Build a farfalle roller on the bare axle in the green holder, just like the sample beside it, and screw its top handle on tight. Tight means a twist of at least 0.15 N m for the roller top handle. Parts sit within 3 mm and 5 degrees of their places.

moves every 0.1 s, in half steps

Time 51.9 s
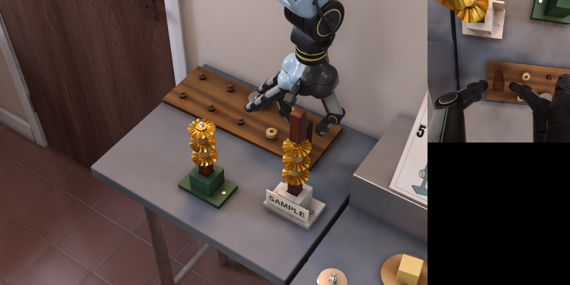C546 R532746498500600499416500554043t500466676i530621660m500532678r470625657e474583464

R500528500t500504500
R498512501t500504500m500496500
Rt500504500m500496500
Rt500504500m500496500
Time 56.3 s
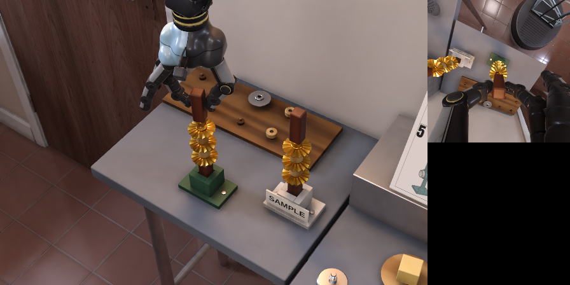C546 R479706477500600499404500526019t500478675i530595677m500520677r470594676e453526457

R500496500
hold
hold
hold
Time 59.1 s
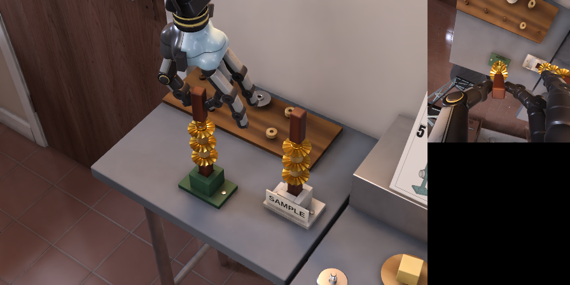C546 R479705477500600501592500460019t500478675i530595677m500520677r470594676e440528488

R499500498500594500500e474518553
R500500500498594501500
R499500503497596499500
R500500500497596499500
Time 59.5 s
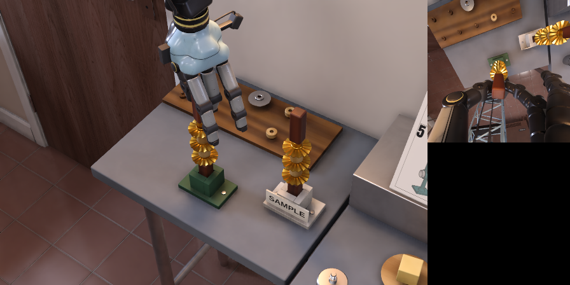C546 R479706477500600500547500411019t500477675i530595677m500519677r470594676e435532499

R501500497500596500500t500507498m500489497
R501500497500594500500t500502499m500496499
R499500498500588500500t500499500m500501500
R500500500500560500500
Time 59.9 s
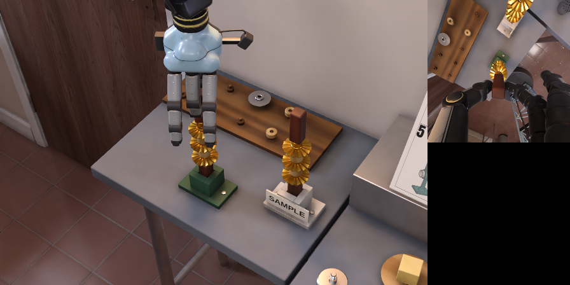C546 R479706477500600500483500402021t500476675i530595677m500520678r470594676e431535507

R500500500500526500500t500499500m500501500
Rt500499500
R499500498500494500500t500497500m500503500
R500500500500464500500t500492500i500510495m500508500r500510495
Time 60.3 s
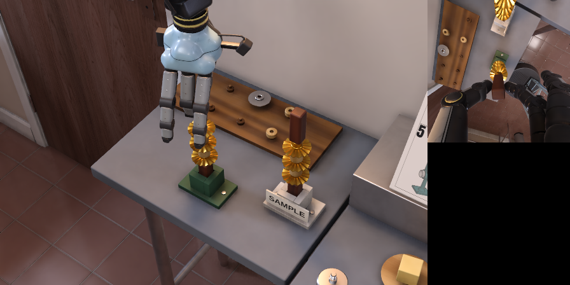C546 R479706477500600500472500404024t500475676i530595677m500522678r470594676e431536508

R500500500500430500500t500490500i500517491m500510500r500519489e512488479
R500500500500410500500t500493500i500517490m500507500r500520489
R500500500500404500500i500514490r500519487
R499500503502404499500i500511492r500512491
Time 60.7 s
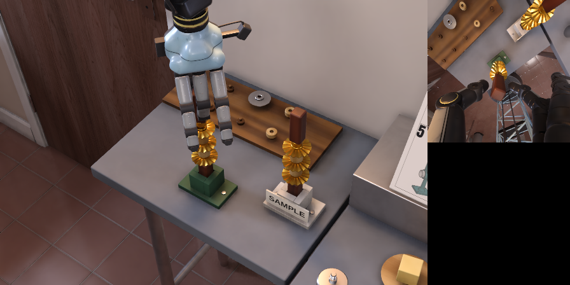C546 R479706477500600500527500404041t500466676i530612667m500531678r470615665e434533502

R499500503502404499500i500511491r500509493e523480456
R500498500502406499500i500508493
R498498501500406500500r500503498
R498498501500406500500i500503497
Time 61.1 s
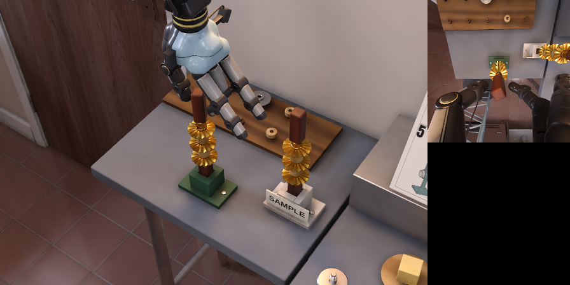C546 R479706477500600500581500442042t500466676i530620661m500531678r470624657e439529493

R500500500500404500500i500503497
R500500500501404502500i500503497
R498500501501406502500i500503497
R498500501502406499500i500506494
